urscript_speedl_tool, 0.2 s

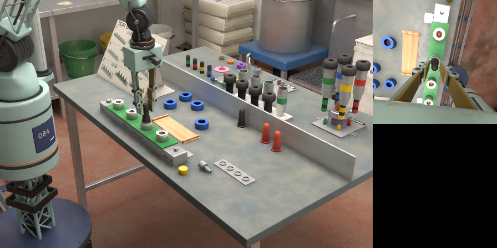R -158 794 1624, 0 100 0, -80 0 -60, 36. Base. Camera 939, 0 47 88, 100 0 0

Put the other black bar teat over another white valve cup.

speedl(in_tool([0.000, 0.000, -0.024, 0.00, 0.00, 0.00]), a=5)
rq_move(202)
set_base([0.000, 0.000, 0.00])
